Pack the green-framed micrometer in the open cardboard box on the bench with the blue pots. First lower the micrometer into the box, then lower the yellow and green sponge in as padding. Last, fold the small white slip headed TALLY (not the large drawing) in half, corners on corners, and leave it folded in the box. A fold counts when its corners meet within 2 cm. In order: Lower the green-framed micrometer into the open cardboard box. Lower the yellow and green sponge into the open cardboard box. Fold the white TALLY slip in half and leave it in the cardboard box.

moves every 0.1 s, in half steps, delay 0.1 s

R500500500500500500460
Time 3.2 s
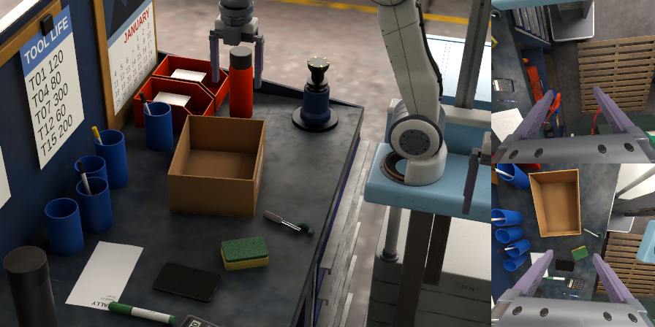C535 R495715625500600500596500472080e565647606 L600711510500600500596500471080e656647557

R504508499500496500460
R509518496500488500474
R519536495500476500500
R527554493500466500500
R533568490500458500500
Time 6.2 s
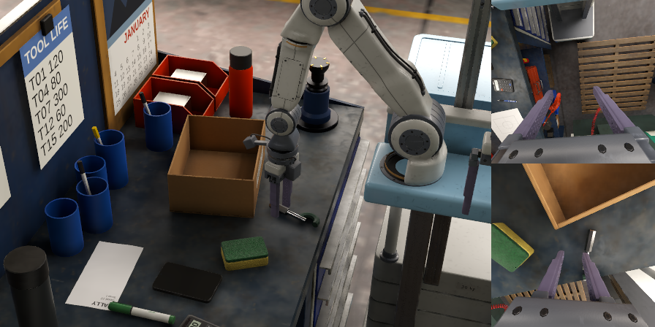C535 R519795618500600500558500581036e538661613 L600711510500600500596500471080e656647557

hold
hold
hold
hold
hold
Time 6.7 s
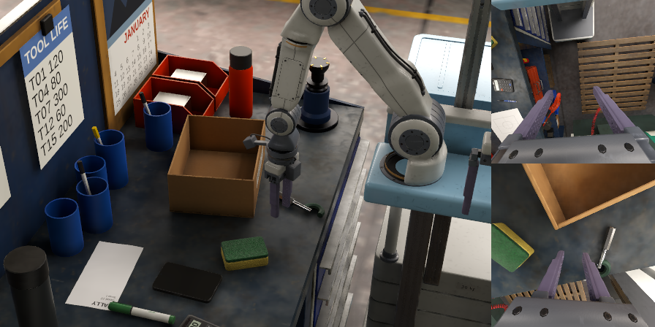C535 R519795618500600500558500581036e538661613 L600711510500600500596500471080e656647557

hold
R504500511500502500500
R512502524500504500500
R523504551500510500500
R533508569500514500500
R536512579500516500500
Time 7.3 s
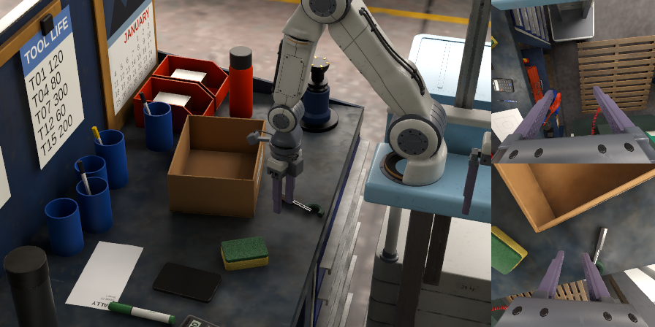C535 R523796626500600499562500578036e540661619 L600711510500600500596500471080e656647557

R535518573502514500500
R523528551
R513536526
R503538508
R500530502
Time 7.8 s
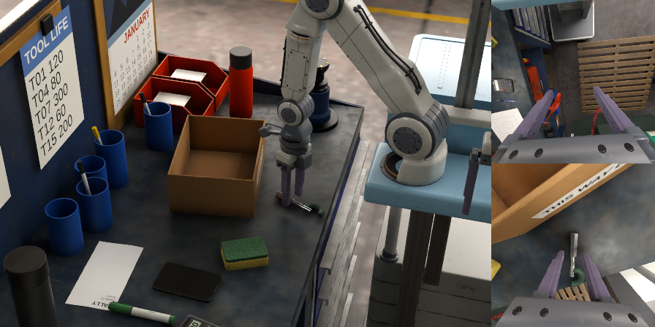C535 R527802636500600500567500574036e538666629 L600711510500600500596500471080e656647557

R500518500
hold
hold
R500500500500500500464
hold
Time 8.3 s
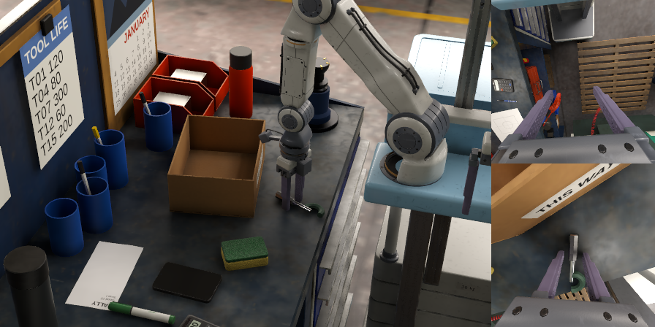C535 R527804636500600500567500574022e537668630 L600711510500600500596500471080e656647557

hold
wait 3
R500488500
R500470500
R500440500
R500412500
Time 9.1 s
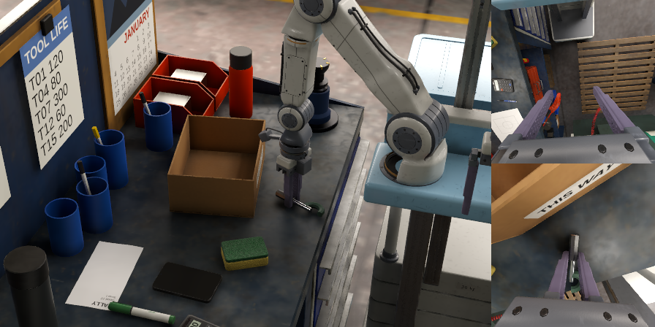C535 R527801636500600500567500574017e540664628 L600711510500600500596500471080e656647557

R500388500
R500376500
R494380501498506500500
R483392505498514500500
R464418513500528500500
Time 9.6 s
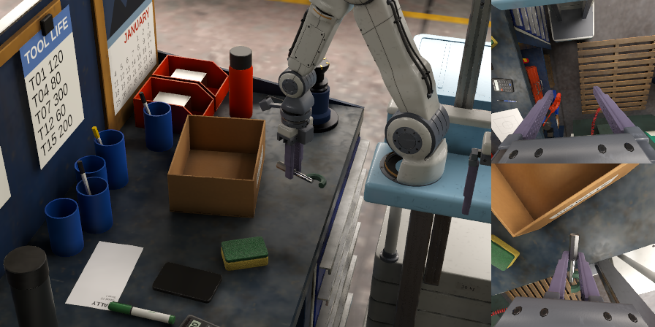C535 R527777636500600500568500573017e561650616 L600711510500600500596500471080e656647557

R443440520500536498500
R420466528500542498500
R403484535500544500500
R391496540500544500500
R389500540500544500500
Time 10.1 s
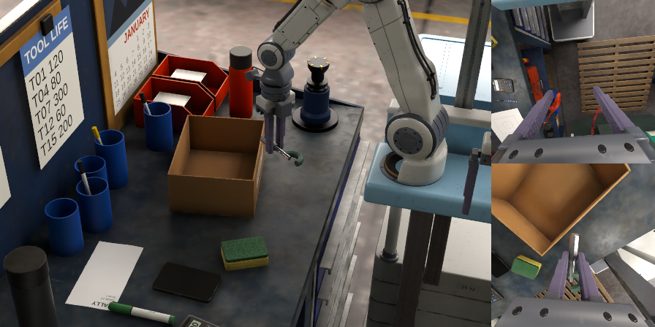C535 R511767641500600500586500551017e555652617 L600711510500600500596500471080e656647557

R387500540500546500500
R389500538500546502500
R389500538500544502500
R391502538500544502500
R401510536500544500500
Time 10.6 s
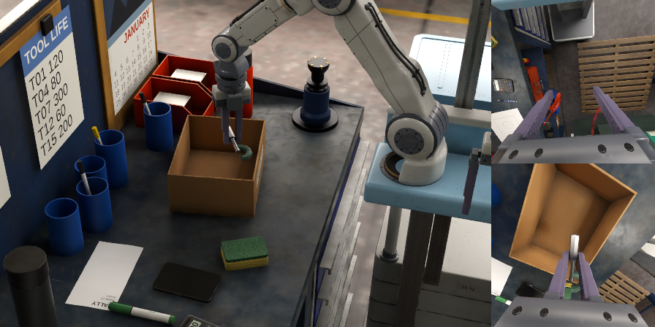C535 R487767650500600500598500519017e539663624 L600711510500600500596500471080e657647557

R412524532500544500500
R435548524500538500500
R456572516500530502500
R477598508502518502500
R491614504
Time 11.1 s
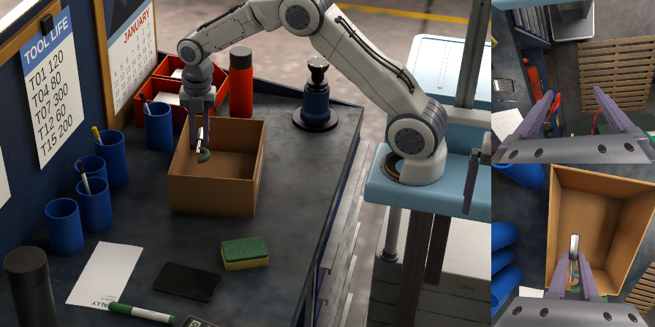C535 R471777655500600500599500490017e527677629 L600711510500600500596500471080e656647557

R498610500
R502596500
R502570500
R502552500
R500536500
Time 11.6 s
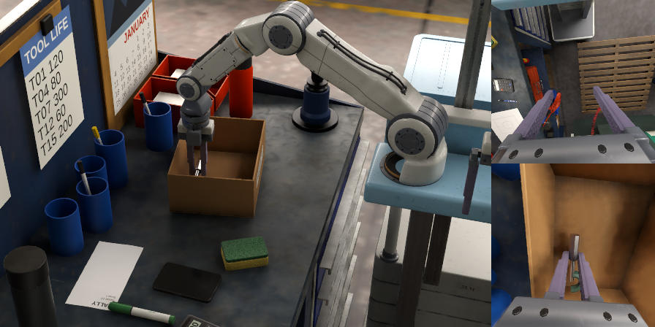C535 R470798655500600501599500488017e521688631 L600711510500600500596500471080e656647557

R500528500
R500518500
R500508500498500500500
hold
hold
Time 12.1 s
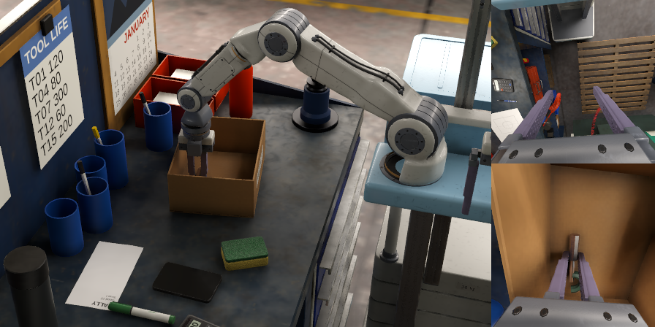C535 R470803655500600500599500488017e520690632 L600711510500600500596500471080e656647557

hold
R500500500500500500511
hold
hold
hold
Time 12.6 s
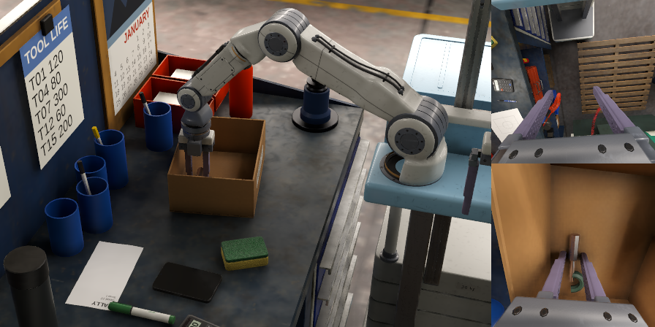C535 R470803655500600500599500488028e520690632 L600711510500600500596500471080e656647557

R502492500
R502480500
R500454500
R500426500
R500398500
R500380500
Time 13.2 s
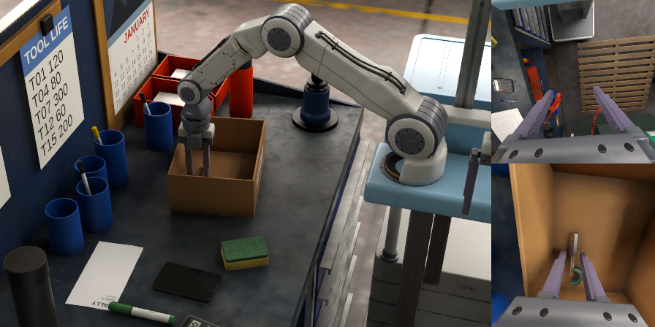C535 R470794655500600500599500488028e523683631 L600711510500600500596500471080e656647557

R503380493500506500500
R507392483500516500500
R516418463500528498500
R526446441500538498500
R534472419500542498540
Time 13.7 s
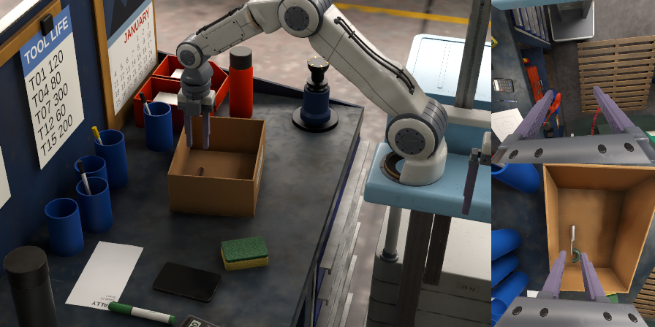C535 R472771651500600500597500477028e531670624 L600711510500600500596500471080e656647557

R539490402500544500540
R544500393500546500540
R546504390500546500514
R548504390500546500500
R548504390498546498500
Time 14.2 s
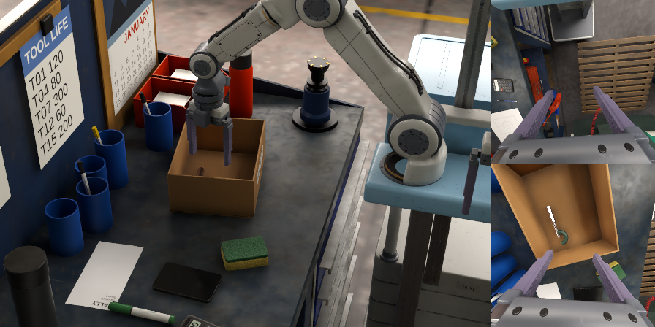C535 R481770629500600501584501446080e538660612 L600711510500600500596500471080e656647557

R546506390498546498500
R544512393498546498500
R541520399500546500500
R540532406500546500500
R536544414500546500500
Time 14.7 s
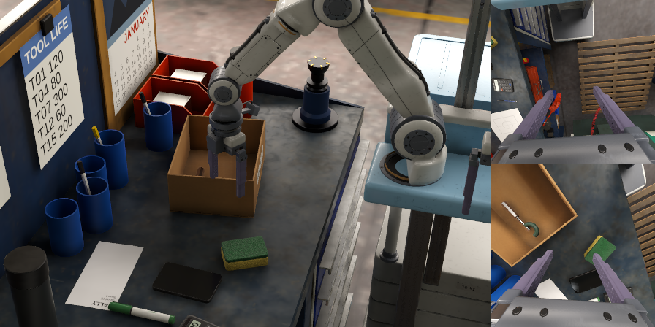C535 R491772606500600500561501420080e543656602 L600711510500600500596500471080e656647557

R531558423500546500500
R527570434498544500500
R524580443498544500500
R521576456498538500500
R513560469500528500500
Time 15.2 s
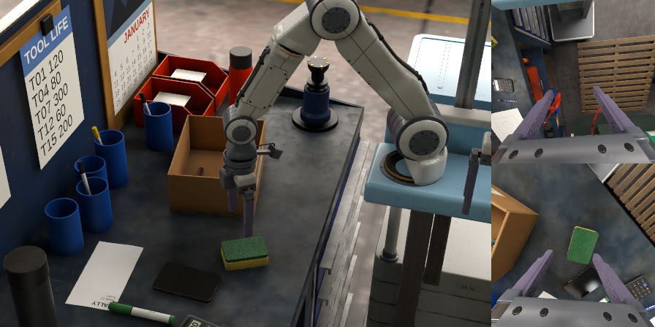C535 R497787591500600500531500405080e535662594 L600711510500600500596500471080e656647557

R507538483500516500500
R503518493500508500500
R502506498
hold
hold
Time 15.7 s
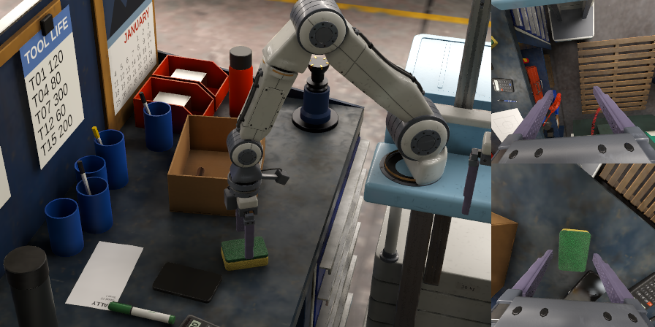C535 R499793588500600500520500402080e532664592 L600711510500600500596500471080e656647557

R498510498
R495520497
R495536497
R498544498
R500544500
R500536500
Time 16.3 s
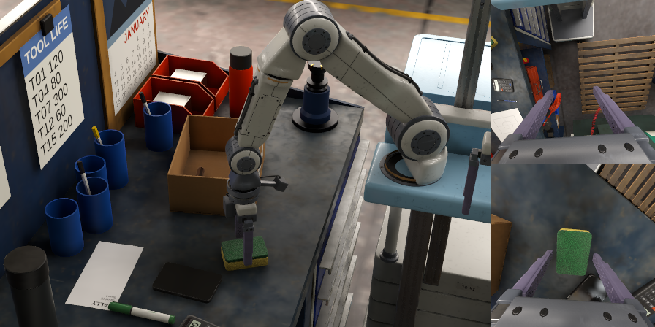C535 R498800587500600500521500402080e527670591 L600711510500600500596500471080e656647557

R500522500
hold
R500502500
R500500500500500500472
hold
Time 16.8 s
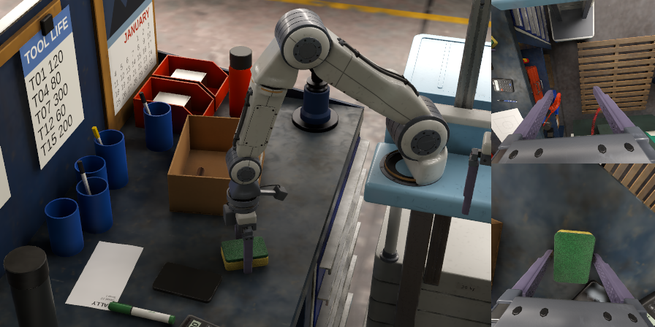C535 R498803587500600500521500402080e525672591 L600711510500600500596500471080e656647557

hold
R500500500500500500495
hold
hold
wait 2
R500488500
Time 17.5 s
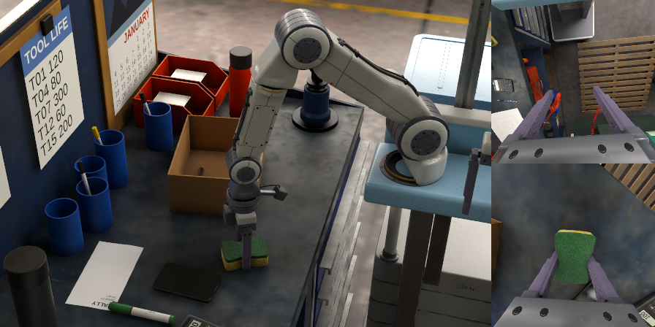C535 R498803587500600500521500402052e525672591 L600711510500600500596500471080e656647557

R500472500
R500442502500502500500
R499418506
R499396516500508500500
R497384529500510500500
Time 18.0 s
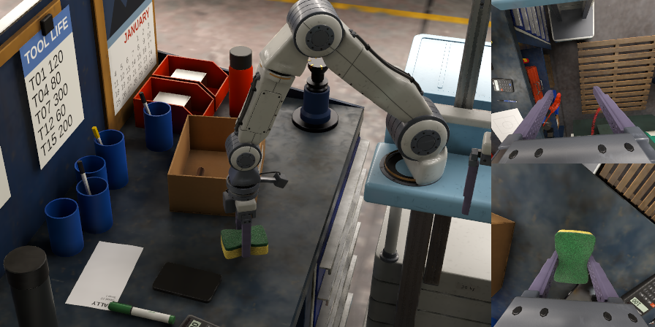C535 R498790588500600500519500402052e534663593 L600711510500600500596500471080e656647557

R495384543500514500500
R492392560500516500500
R490414583500516498500
R490440603500516498500
R486468618500516500500
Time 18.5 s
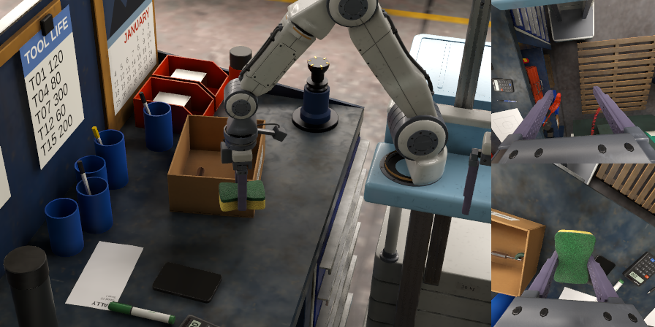C535 R496769603500600500508500400052e548653601 L600711510500600500596500471080e656647557

R486486626500516500500
R486496628500516500500
R486500628502514500500
R486506628502514500500
R485518622502514500500
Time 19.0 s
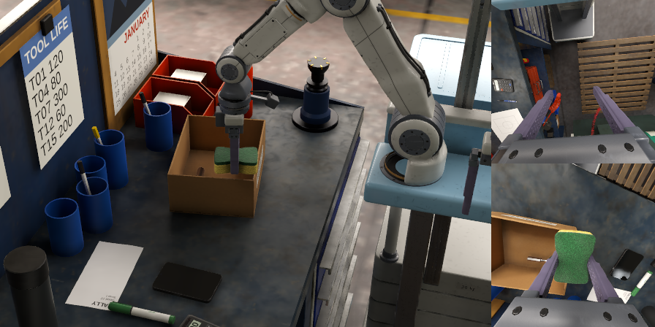C535 R493767630500600500496500400052e546656613 L600711510500600500596500471080e656647557

R487550602502514500500
R492582572502512500500
R497608539
R499616516500504502500
R499608504
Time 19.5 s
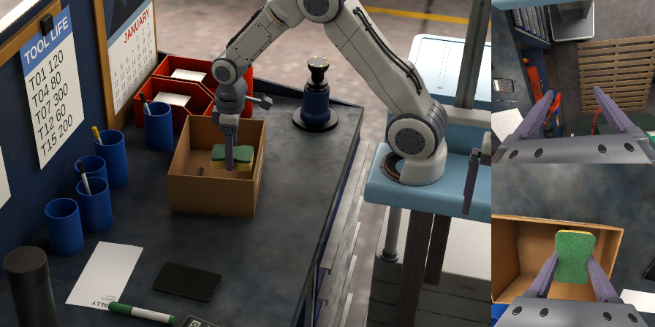C535 R491785645500600500488500401052e535666625 L600711510500600500596500471080e656647557

R500590500
R500568500
R500548500
R500536500
R500528500
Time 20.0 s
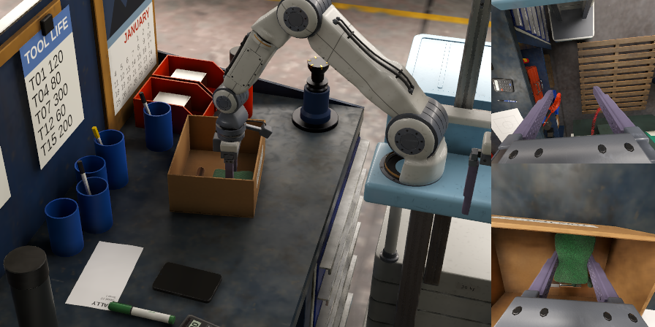C535 R491800646500600500488500401052e528675628 L600711510500600500596500471080e656647557

R500518500
hold
hold
hold
R500500500500500500524
hold
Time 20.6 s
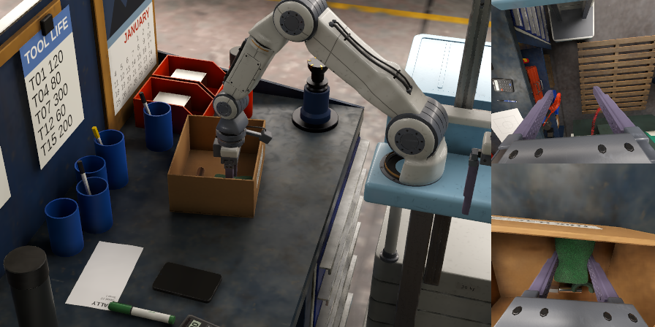C535 R491802646500600500488500401057e527677629 L600711510500600500596500471080e656647557

hold
hold
R500494500
R500482500
R500458500
R500430500
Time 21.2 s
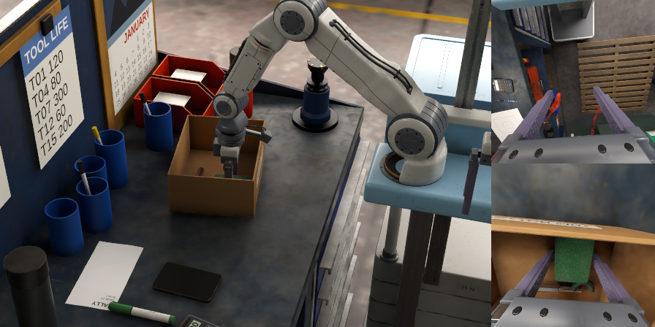C535 R491801646500600500488500401076e528675628 L600711510500600500596500471080e656647557

R502404500
R502386500
R492382491
R477386476500502502500
R455410453501504504500
